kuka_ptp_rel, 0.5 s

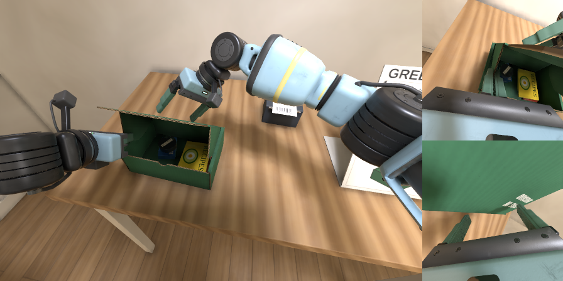R joints 114 8 -81 62 110 -65 25, 595 97 980, -5 65 -76, -39 69 61, 102. L joints 116 64 -94 141 -145 68 81, 500 212 978, 78 -18 -60, -17 -98 7, 2. Torso joints 395. Base. Head 1 47. Camera 198 2 1298, 68 1 -74, 1 -100 0

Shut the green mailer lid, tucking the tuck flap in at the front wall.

R: PTP_REL {A1 -0.77, A2 -1.07, A3 0.08, A4 -0.18, A5 -0.61, A6 0.76, A7 -0.52}
R: GRIP(104.9)
L: PTP_REL {A1 0.86, A2 1.56, A3 -0.47, A4 -0.18, A5 2.03, A6 -1.87, A7 -5.13}
L: GRIP(19.7)
